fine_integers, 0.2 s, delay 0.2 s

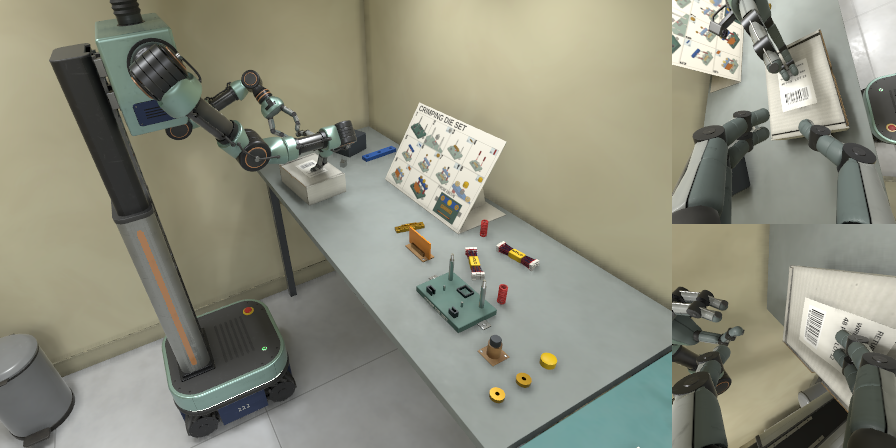R 495 48 143, -26 82 -51, 18 -47 -86, 118, tips 0 -70 146, 12 65 148, -12 65 148. L 477 158 187, 33 -60 -73, -89 8 -46, 32, tips 0 25 146, 12 -24 147, -12 -24 147. Base. Camera 19 -1342 815, 31 77 -56, 90 -42 -9
49497,4842,14342,-20766,-3572,1704,11772,0,-6994,14581,1152,6473,14824,-1152,6504,14829,47695,15798,18734,17408,-22121,10905,3169,0,2502,14563,1151,-2378,14652,-1152,-2377,14652,0,0,0

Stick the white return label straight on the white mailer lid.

48887,6730,14655,-20426,-4234,2527,12610,0,-6960,14581,1151,7969,14330,-1152,7193,14544,47940,15923,18517,17446,-22073,10874,3172,0,2494,14567,1152,-2319,14678,-1152,-2364,14651,-9,-22,1
